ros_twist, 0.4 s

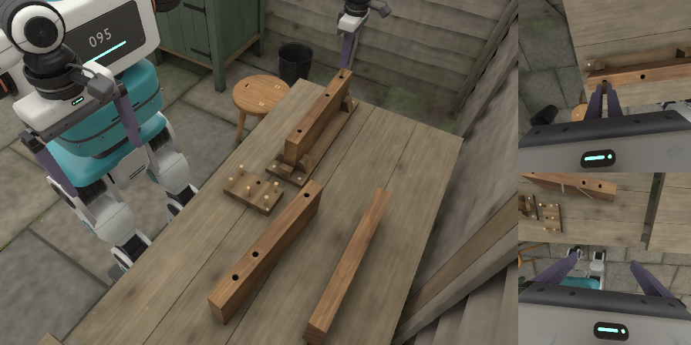R 310 -160 1123, 0 0 -100, 0 -100 0, 128. L 396 640 929, 0 0 -100, 9 -100 0, 11. Base. Camera 762 -316 1596, -37 50 -78, 80 60 0

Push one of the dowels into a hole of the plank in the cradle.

right_twist: {linear: {x: 0.000, y: 0.000, z: 0.000}, angular: {x: 0.00, y: 0.00, z: 0.00}}
right_gripper: {position: 0.128}
left_twist: {linear: {x: -0.003, y: 0.003, z: -0.055}, angular: {x: 0.00, y: 0.02, z: 0.00}}
left_gripper: {position: 0.000}
cmd_vel: {linear: {x: 0.000, y: 0.000}, angular: {z: 0.000}}
